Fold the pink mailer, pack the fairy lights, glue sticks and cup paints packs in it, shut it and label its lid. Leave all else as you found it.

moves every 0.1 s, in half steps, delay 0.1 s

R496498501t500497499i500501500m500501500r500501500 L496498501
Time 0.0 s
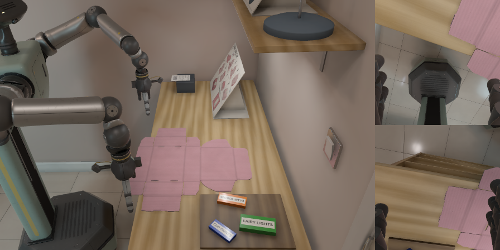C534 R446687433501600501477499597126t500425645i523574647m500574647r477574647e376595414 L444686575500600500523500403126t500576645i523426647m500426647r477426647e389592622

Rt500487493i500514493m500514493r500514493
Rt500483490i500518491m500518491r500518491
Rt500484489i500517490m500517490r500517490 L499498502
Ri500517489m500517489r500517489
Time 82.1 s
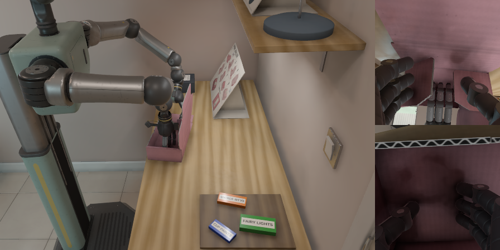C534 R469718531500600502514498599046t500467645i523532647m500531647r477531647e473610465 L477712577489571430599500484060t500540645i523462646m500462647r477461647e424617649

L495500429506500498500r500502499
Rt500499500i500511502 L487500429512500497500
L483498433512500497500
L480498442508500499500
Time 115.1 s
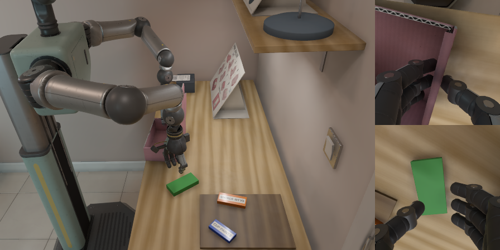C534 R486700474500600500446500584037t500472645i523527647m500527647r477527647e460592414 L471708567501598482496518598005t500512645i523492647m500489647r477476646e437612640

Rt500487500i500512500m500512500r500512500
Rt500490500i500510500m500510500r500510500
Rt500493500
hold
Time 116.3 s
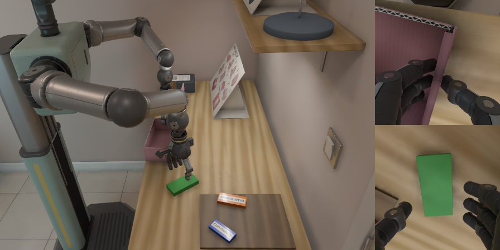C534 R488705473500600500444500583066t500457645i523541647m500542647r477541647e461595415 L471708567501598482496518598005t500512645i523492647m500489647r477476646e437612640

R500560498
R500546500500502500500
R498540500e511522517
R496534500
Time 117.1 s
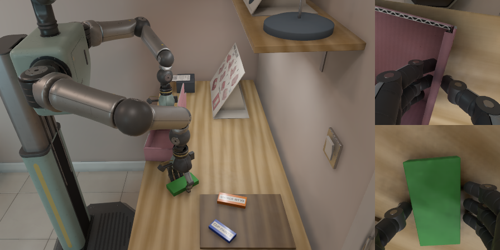C534 R488719473500600501444499583066t500457645i523541647m500541647r477541646e463603417 L471708567501598482496518598005t500512645i523492647m500489647r477476646e437612640

R498500500t500503500i500497500m500497500r500496500
R498498500t500505500i500495500m500495500r500495500 Li500501500
hold
Rt500505500i500495500m500495500r500495500
Rt500505500i500495500m500495500r500495500
Rt500505500i500495500m500495500r500495500
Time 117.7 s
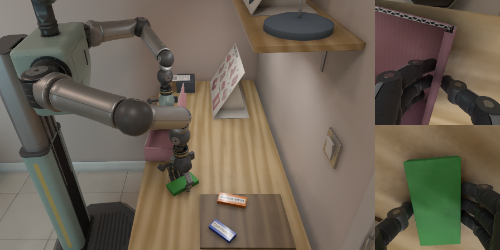C534 R488719473500600500444499583057t500462645i523537647m500537647r477537646e463603417 L471708567501598482496518598005t500512645i523491647m500489647r477476646e437612640

Rt500500499i500495500m500495500r500495500
Rt500502500i500499500m500499500r500499500
Rt500506499i500498500m500499500r500499500
Rt500511498i500498499m500498499r500498499
R498494500t500511498i500497499m500497499
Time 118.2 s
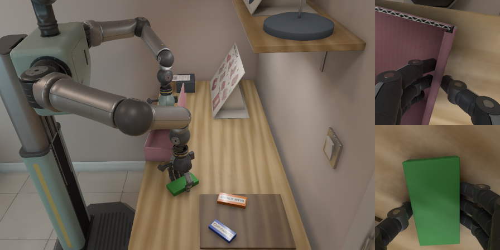C534 R488719473500600500444500583055t500462645i523534647m500534647r477535647e463603418 L471708567501598482496518598005t500512645i523491647m500489647r477476646e437612640

R498470500i500495499m500496499r500496499
R496440500m500495500r500495500
R494414502
R488402505498506500500e491446487
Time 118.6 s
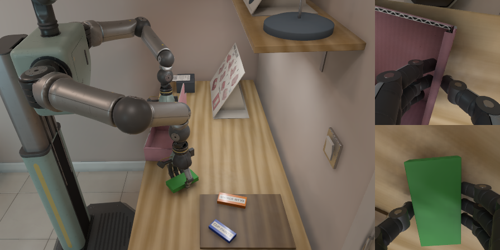C534 R488710473500600500444500583053t500464645i523535647m500535647r477535646e461597415 L471708567501598482496518598005t500512645i523491647m500489647r477476646e437612640

R462418521498520500500e496456498
R435444537500534500500e501476508
R418466546500542500500e507492515
R414480552500546500500e516500529
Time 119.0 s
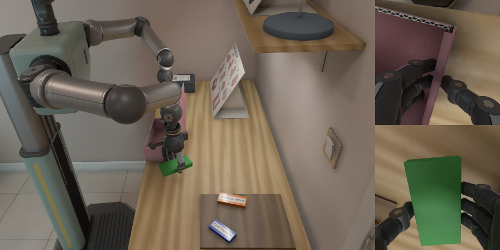C534 R480695478500600500457500590053t500464645i523535647m500535647r477535647e460591414 L471708567501598482496518598005t500512645i523491647m500489647r477476646e437611640

R417488562500548500500e526500548
R430490573500544498500e534482575
R457494587500534498500e539480595
R485496597500524500500e536492603
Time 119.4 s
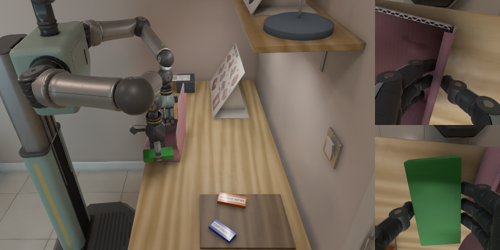C534 R463692491500600500489500599053t500464645i523535647m500535647r477535647e465589425 L471708567501598483496518598005t500512645i523491647m500489647r477476646e437611640

R504500605500518502500
R516502604500512500500
R520500602502510500500e510484605
R521502600502508498500e504484601
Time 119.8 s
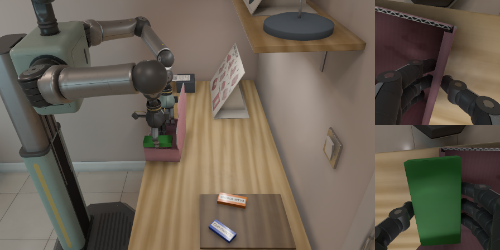C534 R463692513500600499504501600053t500464645i523535647m500535647r477535647e472589448 L471708567501598482496518598005t500512645i523491647m500489647r477476646e437611640

R521510594502508498500e501506592
R518524584502508500500
R514550549
R509574515
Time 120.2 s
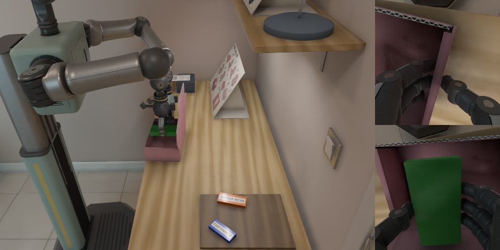C534 R467695534499600499510501599053t500464645i523535647m500535647r477535647e472589469 L471708567501598482496518598005t500512645i523491647m500489647r477476646e437611640

R506582496
R505578492
R502560494
R500540498
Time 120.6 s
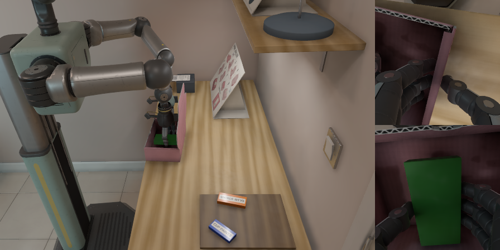C534 R469712536499600500510500599053t500464645i523535647m500535647r477535647e473601473 L471708567501598482496518598005t500512645i523491647m500489647r477476646e437611640

R500520500
R498504498
hold
hold
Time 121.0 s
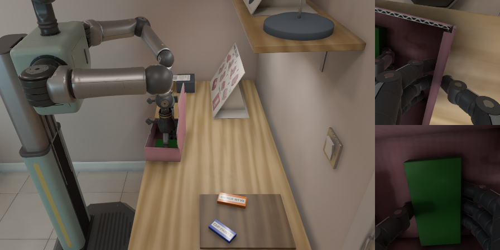C534 R469718537500600500510500599053t500464645i523534647m500535647r477535647e472605474 L471708568501598482496518598005t500512645i523491647m500489647r477476646e437611640

R510498497
R524498496498498500500
R528498498500492500500 L502498498
R524498500500486500500 L504498498t500494498i500503499
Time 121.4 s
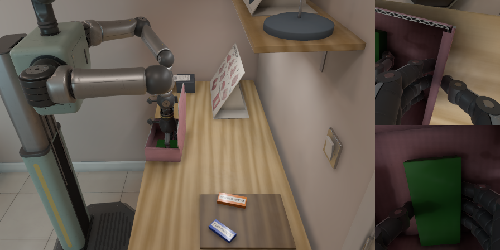C534 R472718536499600500510500600053t500464645i523534647m500535647r477535647e472605474 L471708567501598482496518598005t500512645i523491647m500489647r477476646e437611640

R522498500500482500500
R520498502500482500500
R512498501500488498500 Li500505498
R502500498500492498500
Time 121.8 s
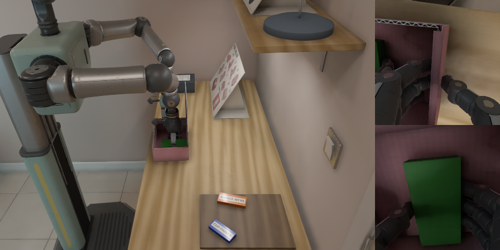C534 R477718537499600500497500600053t500464645i523534647m500535647r477535647e472604475 L472708567501598482495518598005t500512645i523489648m500489646r477476646e437611640

hold
hold
hold
hold
Li500507498m500508497
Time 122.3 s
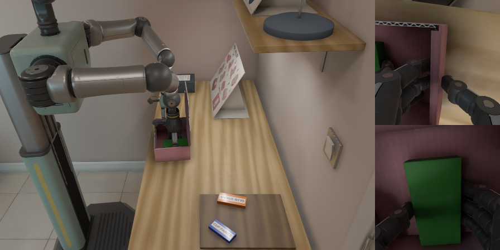C534 R478718537500600500494500600053t500464645i523535647m500535647r477535647e472603475 L471708567501598482495518598005t500512645i523489648m500489646r477476646e437611640

L496498498
hold
L496498496
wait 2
Rt500506499i500496499m500496499r500496499
R498500500t500502500i500499500m500499500r500499500
Rt500499500i500501500m500501500r500501500
hold
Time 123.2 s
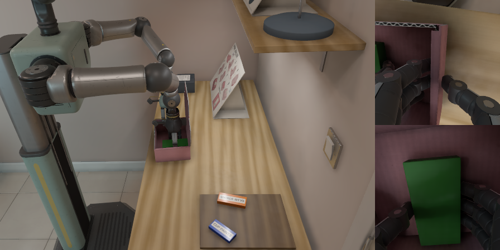C534 R478718537500600500494500600054t500463645i523534646m500535647r477535647e472603475 L471708567501598482495518598005t500513645i523489648m500490646r477476646e437611640

Ri500502500m500502500r500502500
Rt500499500i500502500m500502500r500502500
Rt500498500i500504500m500504500r500503500
Rm500504500r500504500
Ri500504500m500504500
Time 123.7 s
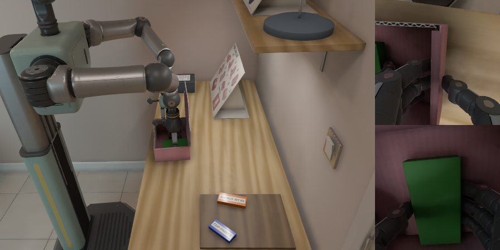C534 R478718537500600500494500600058t500461645i523537646m500537646r477537647e472603475 L471708567501598482495518598005t500513645i523489648m500490646r477476646e437611640

Rr500503500
R498492500m500503501
R496452498i500502501
R494410496500498500500i500500501m500500501r500499500
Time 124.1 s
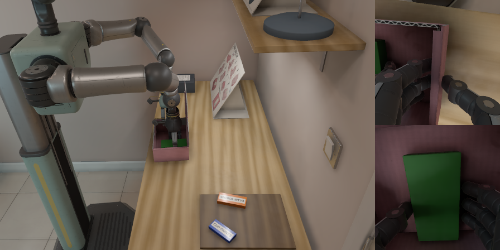C534 R477716537500600500494500600063t500460645i523539646m500540647r477540647e472603475 L471708567501598482495518598005t500513645i523490648m500490646r477476646e437611640

R495394488500496500500i500499500m500498500
R494400475e499434466 Lt500493497i500507497m500506497
R492434441500502502500e498448442
R493470407500506502500
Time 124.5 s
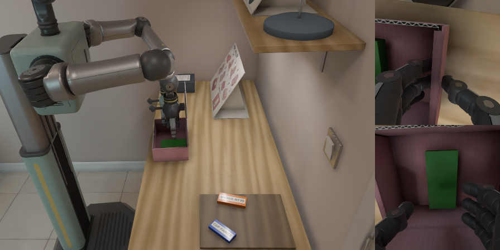C534 R477695533500600500492500600062t500460645i523539647m500539647r477539647e473590468 L471708567501598482495518598005t500513645i523490648m500490646r477476646e437611640

R494492391500506500500
R495496387500508500500
R496498389500508500500
R498498390498508502500e477492402
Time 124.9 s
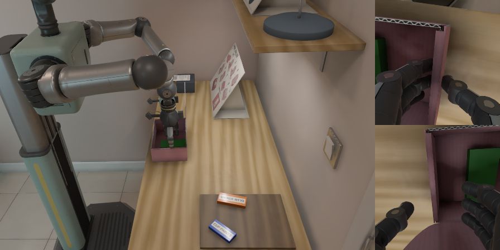C534 R476693507500600501498499600061t500460645i523539647m500539647r477539647e470586441 L471708567501598482495518598005t500513645i523490647m500489646r477476646e437612640

R512498397498508502500e473488412
R530498402500508500500e470494419
R553500414500510500500e475500438
R572500423500512500500 L498498500
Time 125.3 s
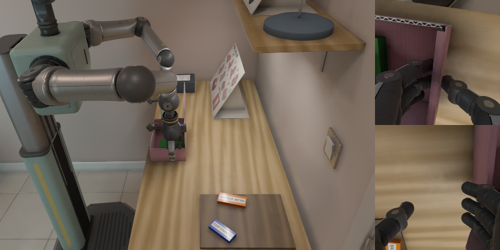C534 R481693488500600500504500600061t500460645i523539647m500539647r477539647e465584426 L471708567501598482495518598005t500513645i523490647m500489646r477476646e437611640

R583500432500512500500
R585500438500512500500
R585500440498512500500
R587500438498512500500e505504508
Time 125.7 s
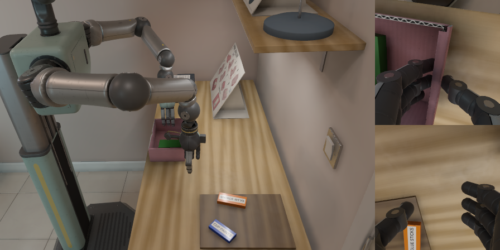C534 R503693471500600500514500599061t500460645i523539647m500539647r477539647e462586419 L471708567501598482495518598005t500512645i523491647m500489646r477476646e437611640

R587500438500512500500e511504519
R587498440500512498500e514514523
R585500440500512498500e518528527
R583506440500512498500e521534536
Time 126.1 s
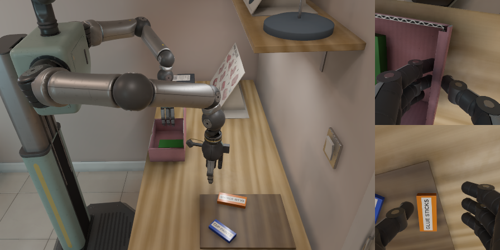C534 R520694459499600500522500598061t500460645i523539647m500539647r477539647e464587422 L471708567501598482495518598005t500512645i523491647m500489646r477476646e437611640

R578528446
R570544451498504498500
R540530473
hold
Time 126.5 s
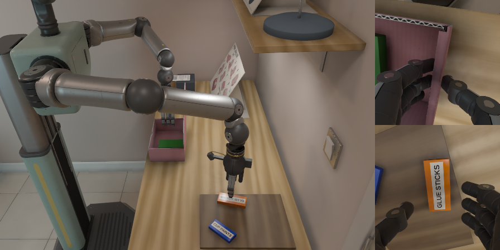C534 R537701448499600500526500596061t500460645i523539647m500539647r477539647e469596431 L471708567501598483495518598005t500512645i523491647m500489646r477476646e437611640

R496496498500500498500
hold
R496504502t500502500i500498500m500498499r500498500
R496532504i500499500m500499499r500499500e505536512
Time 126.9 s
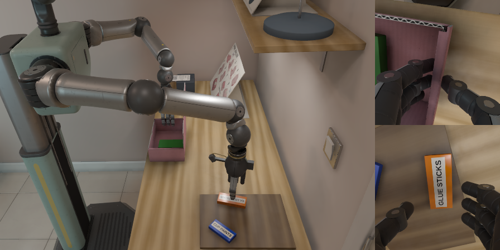C534 R537701447500600500526500596061t500460645i523539647m500539647r477539647e469597432 L471708567501598482495518598005t500512645i523491647m500489646r477476646e437611640

R492556505500498500500t500505500i500497500m500497500r500497500
R492558503t500502500i500498500m500498500
R494546502t500503500
R496538500t500499500
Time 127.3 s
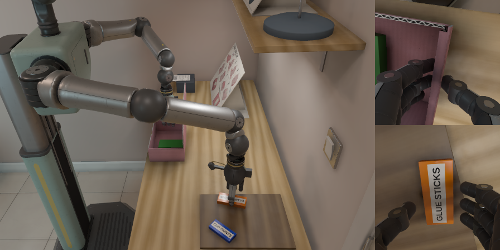C534 R536712448500600500526500597056t500463645i523536647m500536647r477537647e470605434 L471708567501598482495518598005t500512645i523491647m500489646r477476646e437611640

R496532500
R496520500t500499500
hold
R496504498
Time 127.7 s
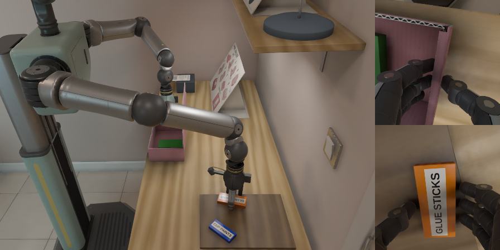C534 R536717448500600501525499597055t500462645i523536647m500536646r477536646e470609436 L471708567501598482495518598005t500512645i523491647m500489646r477476646e437611640

hold
Rt500502500i500498500m500499500r500499500
R496502498t500505500i500495500m500495500r500495500
R496498498
Rt500505500i500499500
Rt500505500m500496500r500496500
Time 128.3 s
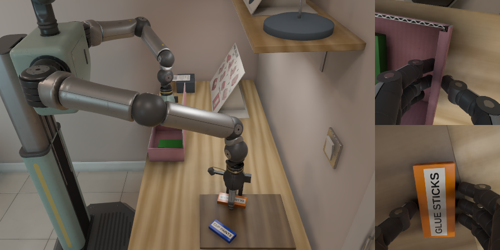C534 R536717449500600501525499597050t500465645i523534647m500533646r477533646e470609436 L471708567501598482495518598005t500512645i523491647m500489646r477476646e437611640

Rt500505500i500501500m500496500r500496500
Rt500505500m500496500r500495500
Rt500505500m500496500
Rt500501500m500500501r500501500
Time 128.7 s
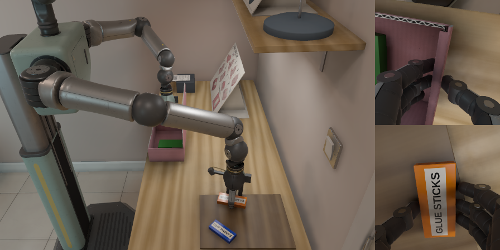C534 R536717448500600500526500597043t500469645i523535647m500530646r477530646e470609436 L471708567501598482495518598005t500512645i523491647m500489646r477476646e437611640

Rt500504499i500498500m500498500r500499500
Rt500507498i500496499m500497499r500497499
R496494500t500509497i500495499m500495499r500495499
R496470500t500508498
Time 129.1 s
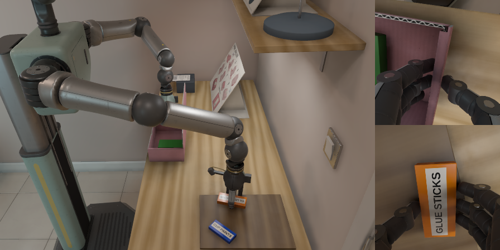C534 R536717448500600500526500597041t500471645i523534647m500530646r477530646e470609436 L471708567501598482495518598005t500512645i523491647m500489646r477476646e437611640

R496440500t500508498i500496500m500494499r500495499
R494416502r500494499
R485406507
R460422521500496502500
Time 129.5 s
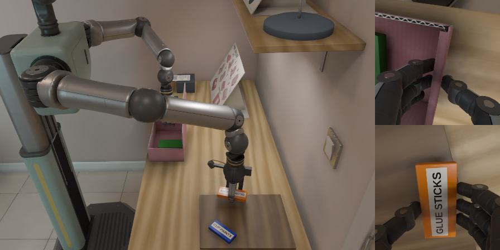C534 R536706448500600500526500597040t500472644i523531646m500530646r477529646e469602431 L471708567501598482495518598005t500512645i523491647m500489646r477476646e437611640

R435448535500494502500e481456460
R418472544500494500500
R412488549500494500500
R410496551500494502500
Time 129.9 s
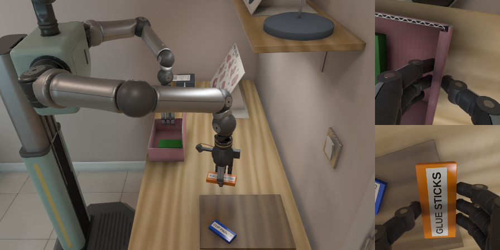C534 R524694455500600500522500597040t500472644i523531646m500530646r477529646e464592421 L471708567501598482495518598005t500512645i523491647m500489646r477476646e437611640

R410496551500492502500
R410494551500492500500
R410494551500494500500e495496492
R412496551500494502500e502494504
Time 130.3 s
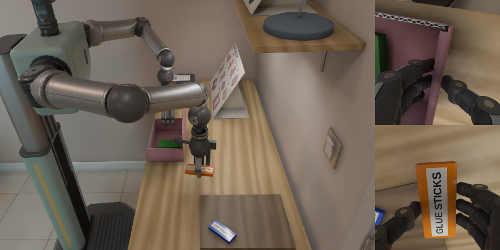C534 R502693468501600500517500599040t500472644i523531646m500530646r477529646e460591414 L471708567501598482495518598005t500512645i523491647m500489646r477476646e437611640

R410496551500492502500e505498510
R412496549500492500500e507502513
R412496553500494500500e511502515
R415496558500494500500e518502529
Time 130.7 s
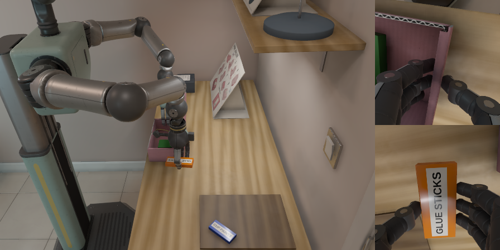C534 R485692478500600499512501599040t500472644i523531646m500530646r477529646e460590415 L471708567501598482495518598005t500512645i523491647m500489646r477476646e437611640

R421496564500492500500e525496546
R444496578e534478577
R465498592500496502500e537478593
R489500597500496502500e533494599
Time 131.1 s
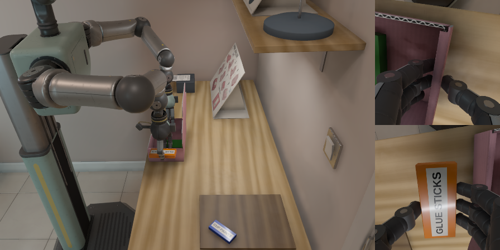C534 R469691492501600500508500600040t500472644i523531646m500530646r477529646e466588426 L471708567501598483495518598005t500512645i523491647m500489646r477476646e437611640

R504502601502496500500e527504596
R510502603502496500500
R510502603
R510502601500498498500
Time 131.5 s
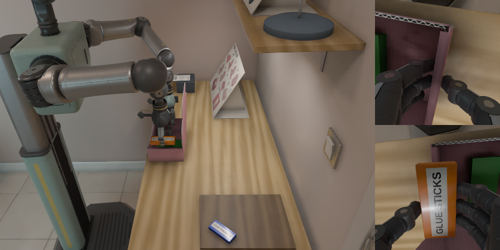C534 R468692514499600500504500600040t500472644i523531646m500530646r477529646e472588448 L471708567501598482495518598005t500512645i523491647m500489646r477476646e437611640

R511506595500496498500
R511532567
R509558537
R509572513e500544528
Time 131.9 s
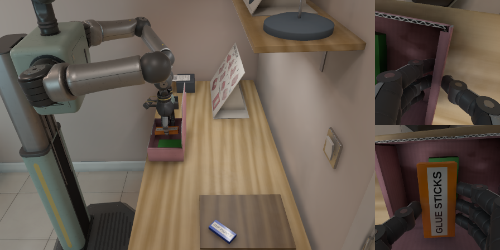C534 R471695534500600499502501600040t500472644i523531647m500530646r477529646e473592468 L471708567501598482495518598005t500512645i523491647m500489646r477476646e437611640

R508572501e501552514
R504558496e500550504
R500538496
R500518498
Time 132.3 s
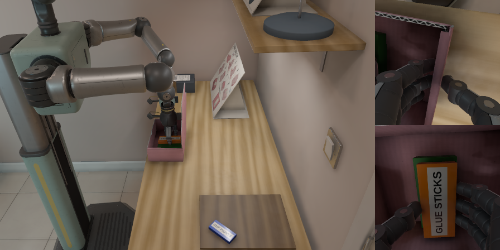C534 R473711536500600499503501600040t500472644i523531647m500530646r477529646e473604472 L471708567501598482495518598005t500512645i523491647m500489646r477476646e437611640

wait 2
R498500498t500506499i500498499m500496499r500497500
Rt500502500i500499500m500498500r500499500
R498500500t500499500i500501500m500501500r500501500
Lt500494498i500506497m500506498
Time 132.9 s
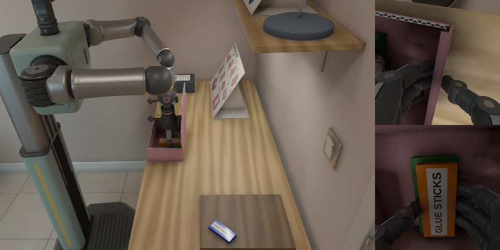C534 R473713536500600500502500600041t500471645i523531646m500530646r477529646e473604472 L471708567501598482495518598005t500512645i523491647m500489646r477476646e437611640

Rt500499500i500501500m500501500r500501500
Ri500502500m500502500r500501500
Rt500497500i500504500m500503500r500503500
Ri500503500m500503500r500503500
